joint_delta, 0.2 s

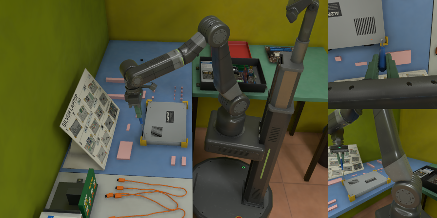R joints -37 28 75 7 82 26, 465 255 175, -14 4 -99, -15 99 6, 13. Torso joints 373. Base. Camera 95 1314 1151, 18 -74 -65, -97 -24 0

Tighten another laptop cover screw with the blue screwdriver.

R499501498501501234491 B500500500
